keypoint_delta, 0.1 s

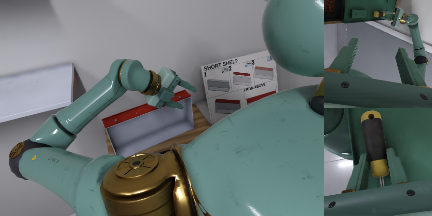R 497 679 590, -64 74 -21, -33 -1 95, 28. L 49 378 477, 75 61 26, 58 -79 19, 61. Base. Camera 1568, -5 66 75, 100 7 0

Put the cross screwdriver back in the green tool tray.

R502510500491501527510501474 L500500500 B500500500
